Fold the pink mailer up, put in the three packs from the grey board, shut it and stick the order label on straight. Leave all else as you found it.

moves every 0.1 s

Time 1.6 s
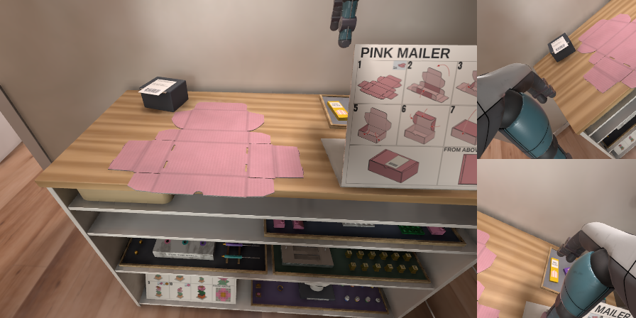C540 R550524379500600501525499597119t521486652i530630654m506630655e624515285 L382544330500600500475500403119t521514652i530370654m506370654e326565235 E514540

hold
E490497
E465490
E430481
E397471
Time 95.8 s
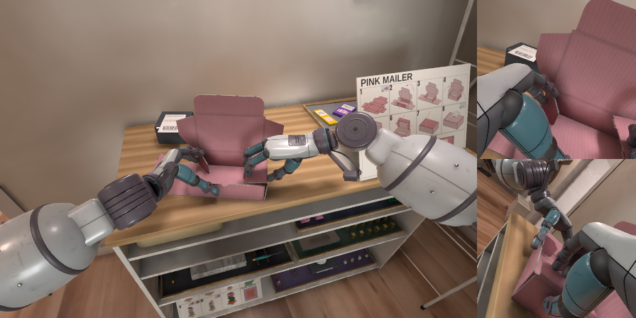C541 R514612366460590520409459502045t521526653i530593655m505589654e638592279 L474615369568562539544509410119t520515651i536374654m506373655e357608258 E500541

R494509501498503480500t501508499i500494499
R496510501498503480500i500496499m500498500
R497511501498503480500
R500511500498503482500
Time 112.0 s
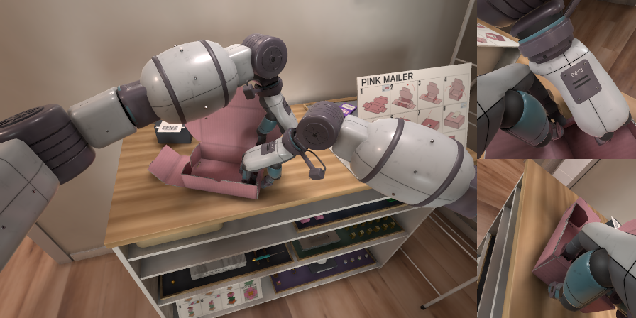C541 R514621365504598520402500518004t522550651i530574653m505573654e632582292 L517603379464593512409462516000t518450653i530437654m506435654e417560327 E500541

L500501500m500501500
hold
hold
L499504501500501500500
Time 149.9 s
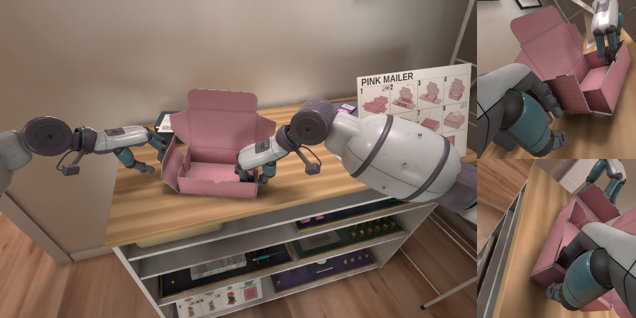C541 R510621366502598521401500510003t522545653i531568654m507569654e628583295 L439612374533592520427538444022t521463653i529421654m505421655e338568257 E500541

L507496500505519494500t500504500i501492501m500496500
L507496501505519495500t500502500i500495500m500498500
Ri498481491m500489494 L509498500505519494500t500503500i500494500m500497500
L509498501506518494500
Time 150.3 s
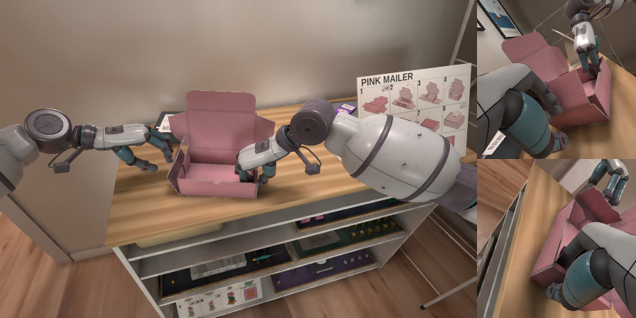C541 R510621366502598521401500510003t522545653i530568654m507569654e628583295 L443610374544588517419548467030t521467653i530415654m505417655e342576261 E500541

L510499501506518493500t500503500i500494500m500497500
L511500501507518493500i500496500
L513501501507518493500e519520519
L514502500507517494500t501501500
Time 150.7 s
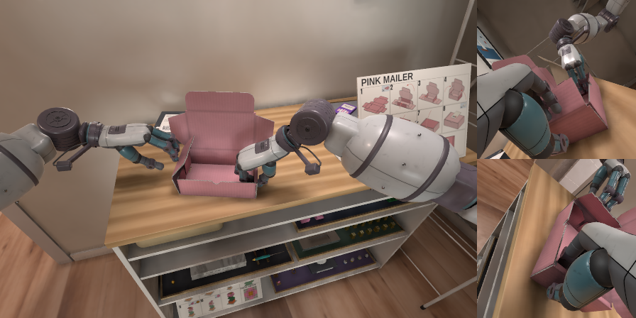C541 R510621366502598520401500510003t522545653i529568654m507569654e628583295 L447609374557581514419558492036t521469653i530411654m505414655e349585267 E500541

L515502500508517494500i500499501
L515503499508516494500t500502500m500498500
L516503497505512497500
L517504495502506502500t500503500i500499500m500498500
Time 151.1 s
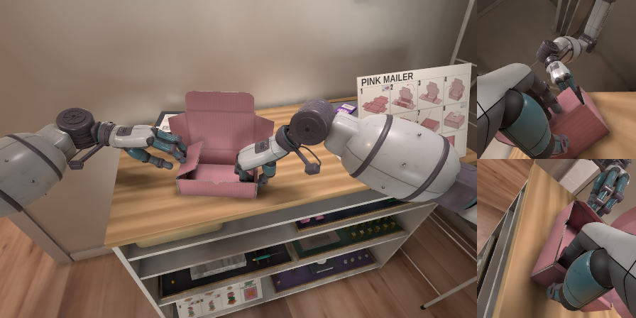C541 R510621366502598520401500510003t522545653i529568654m507569654e628583295 L453609373565575509424564515038t521470653i530410655m505413655e357591274 E500541

L518503495501501509500t500503500i501498500m500498500
L517503495502498514500e495482507
L515503496502497518500t500503500i500497500m500497500
L511505497502497520500t500500501i500501500m501500500
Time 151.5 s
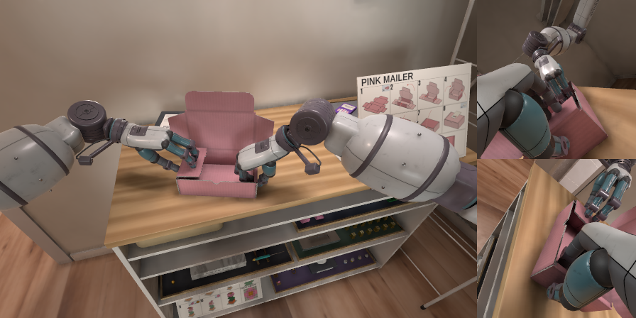C541 R510621366502598520401500510003t522545653i529568654m507569654e628583295 L459611371552585511415550515043t521473653i530408655m505411655e356586277 E500541

L509507498501497520500
L506507499502496520500t500498500i500501500m500502500
L504508499502496520500t500495500m500505500
L501508499502496519500t500494499i500504499m500501499
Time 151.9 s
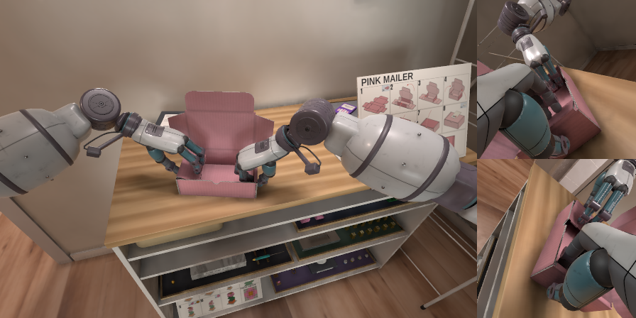C541 R510621366502598520401500510003t522545653i529568654m507569654e628583295 L461613371530594514405528512042t521472654i530409655m506411655e355578281 E500541

L498508500501497517500t501493499i500506499m500501499e501482511
L495508500501497515500
L496506500502498510500t500496499i500504500m500501500
L498504499503499506500m500502500
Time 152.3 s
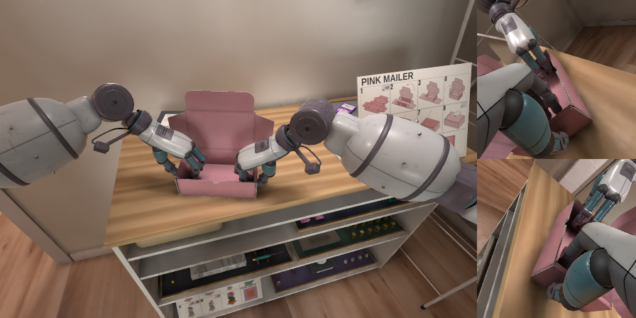C541 R510621366502598520401500510003t522545653i529568654m507569654e628583295 L459617370506598517400505508032t522465652i530413654m506413654e356572285 E500541

L498502498503500504500
L498501498503500503500t500499500i500503499
Lt500499500m500501500
L499501500
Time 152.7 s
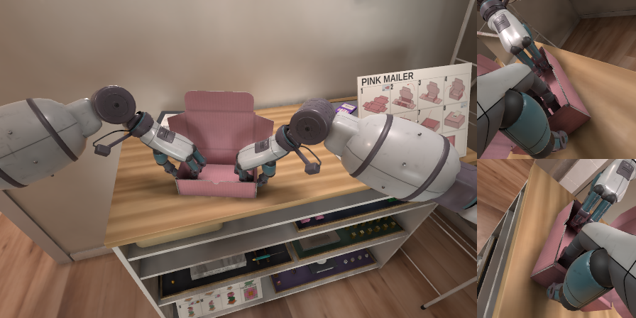C541 R510621366502598520401500510003t522545653i529568654m507570654e628583295 L459617370502598521400500508029t522464652i530414654m506415654e355571284 E500541

L499503500t500499500i500503500
L499505500
L499506500t500499500m500501500
L498507501500500501500t500499500i500503500
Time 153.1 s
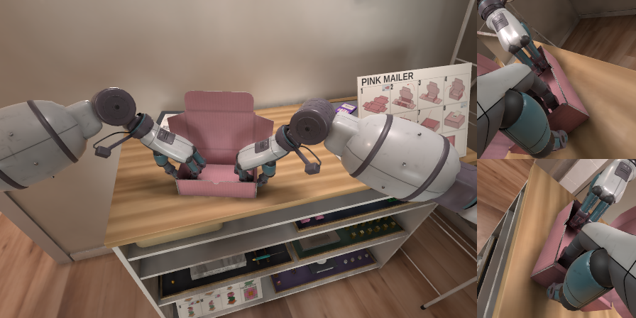C541 R510621366502598521401500510003t522545653i529568654m507570654e628583295 L458618370502598521400501508027t522463652i530415654m506416654e355572284 E500541

L498508501t500499500
L498508500
hold
Lt500498500m500501500
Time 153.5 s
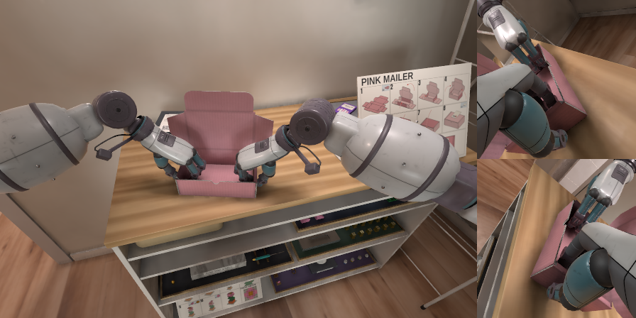C541 R510621366502598521401500510003t521545653i529568654m507570654e628583295 L458620370502598521400500508026t522462652i530415654m506416654e355573284 E500541

L499503501i500504499
Lt500497499i500505499m500502500
Lt500497499i500505499
L500500500500500500500t500495499i500507499m500503500
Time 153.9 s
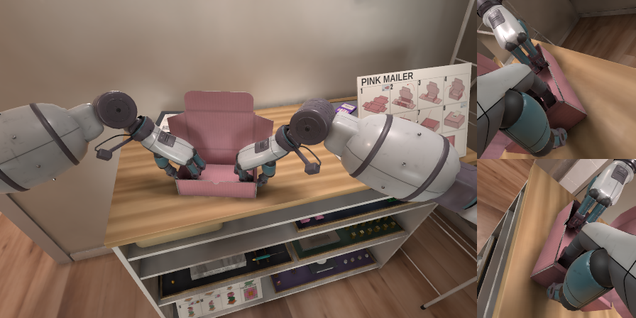C541 R510621366502598521401500510003t521545653i529568654m507570654e628583295 L458620370502598521400500508022t522459652i530416654m506417654e355573284 E500541

Lt500495499
Lt500495499i500508498m500503499
Ri500481492m500487494 Lt500493498i500509498m500504499
Lt501493498i500509498m500504499
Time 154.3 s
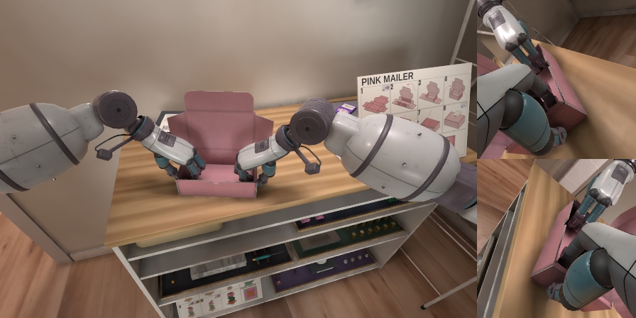C541 R510621366502598520401500510003t522545653i529568654m507570654e628583295 L458620370502598521400500508019t522457651i530417654m506419654e355573284 E500541

Lt501492498i500510498m500504499
Lt501491498m500504499
Lt501490497i499511498m500505499
Lt501488497i499512497
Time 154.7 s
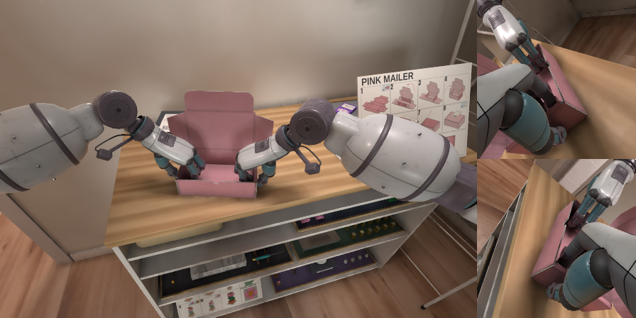C541 R510621366502598521401500510003t522545653i529568654m506570654e628583295 L458620370502598521400500508017t522457651i530418654m506420654e355573284 E500541

R500501501 L499500501t501487496i499513496m500506498
R500501502 Lt501486496i500513496m500506498
R500502503 L499500501t502485495i500514496m500507498
L499502500i500514496
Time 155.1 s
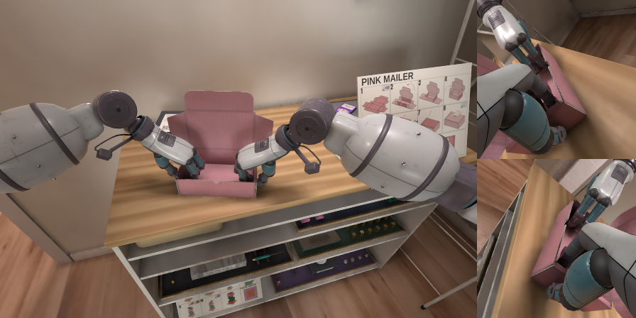C541 R510621367502598521401500510003t522545653i529568654m506570654e628583295 L458620370502598521400500508015t522456651i530419654m505421654e355573284 E500541

L499503500t502484495i500515496m501507498
L499503500t502483494i500516495m501508497
Lt503482494
Lt503482494i499517495m500508497
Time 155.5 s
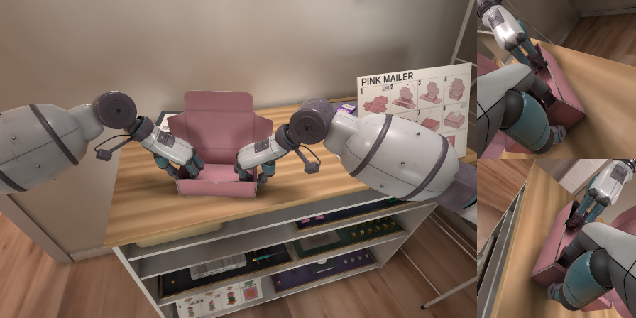C541 R510621367502598521401500510003t522545653i529568654m506570654e628583295 L458620370502598521400500508013t522454651i530420654m506422654e355573284 E500541

Lt503481494
Lt503481493m500509497
Lt503480492i500518494
Rt503522492i500486494m500490495
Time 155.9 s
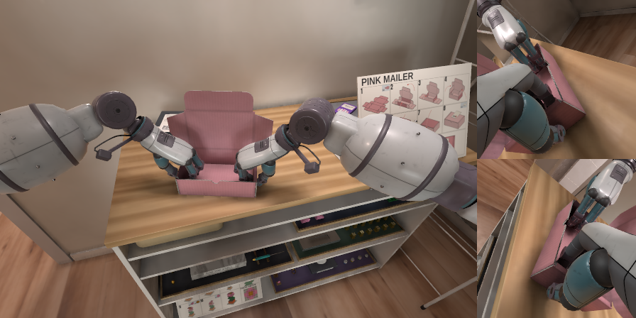C541 R510621367502598521401500510003t522545653i529568654m506570654e628583295 L458620370502598521400500508012t521454651i529421655m506422654e355573284 E500541

Rt501508498i500495498m500497498 Lt504479491i500519493m501509496
Rt500499500i500501500m501500500
Rm500501500 Lt504478492i499519493m501510496
Rt500499500i500501500
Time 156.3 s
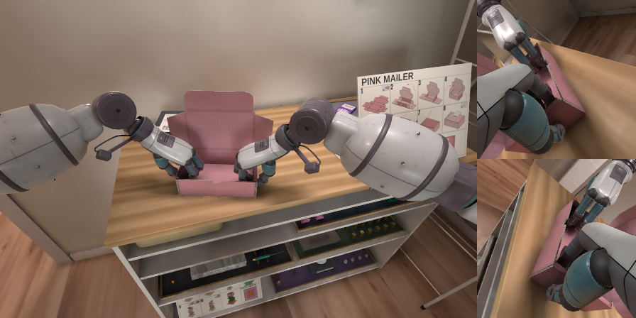C541 R510621367502598521401500510007t521543653i530570654m506571654e628583295 L458621370502598521400500508010t522453650i530422654m506423654e355573284 E500541

Rm500501500
Rt500498500i500503500m500503500
Rt500494500i500508500m500507500
R500500500t500490500i500512500m500511500
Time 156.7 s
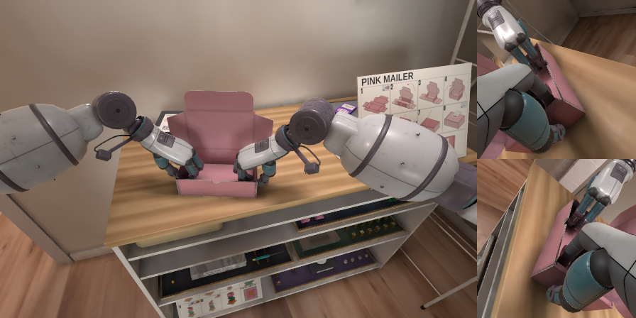C541 R510621367502598521401500510011t521542653i530572654m506573654e628583295 L458620370501598521400500508010t522453651i529422654m506423654e355573284 E500541

Ri500510500
hold
hold
R500498500
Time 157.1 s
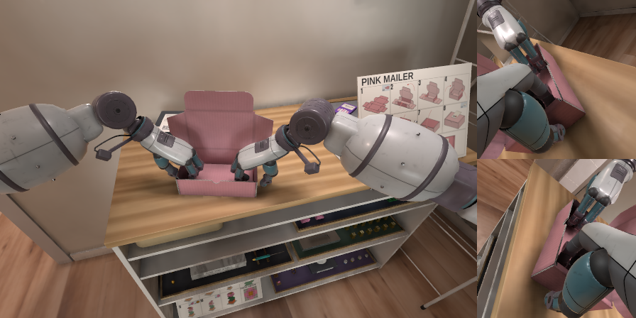C541 R510621367502598521401500510030t521533653i530583654m506583654e628583295 L458620370501598521400500508010t522452651i529422654m506423654e355573284 E500541

R500486500
R500472501
R500463501
R499462501t500503500i500499500m500499500
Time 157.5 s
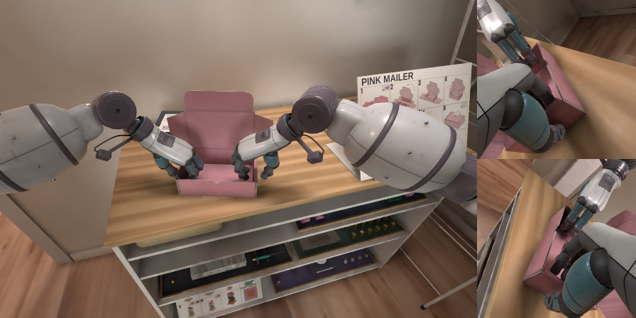C541 R510614367502598521401500510031t521532653i530583654m506583654e628580297 L458620370501598521400500508010t522452651i529422654m506423654e355573284 E500541

R494458504496499500500t500506500i500496500m500496500
R487456508493498499500e480477526
R472464516492499496500t500505500i500495500m500496500e464476537
R460478522494500492500t500504500i500495500m500496500e451478542
